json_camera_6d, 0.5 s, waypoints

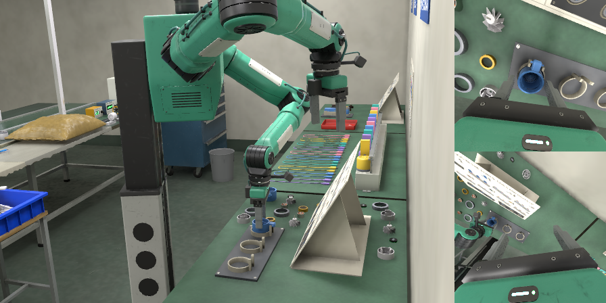R 252 -72 1253, 9 96 28, 40 22 -89, 98. L 107 218 1590, 4 96 26, -21 26 -94, 66. Base. Camera 684, -5 -96 -26
{"right": {"position": [0.252, -0.072, 1.253], "rotation": [0.912, -0.189, 0.365, 0.402, 0.223, -0.888], "gripper": 0.098}, "left": {"position": [0.107, 0.218, 1.590], "rotation": [0.978, 0.017, -0.209, -0.206, 0.263, -0.943], "gripper": 0.066}, "base": [0.000, 0.000, 0.000]}

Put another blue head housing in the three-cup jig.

{"right": {"position": [0.271, -0.061, 1.355], "rotation": [0.841, -0.237, 0.486, 0.531, 0.198, -0.824], "gripper": 0.071}, "left": {"position": [0.116, 0.166, 1.648], "rotation": [0.996, -0.059, 0.072, 0.084, 0.252, -0.964], "gripper": 0.070}, "base": [0.000, 0.000, 0.000]}
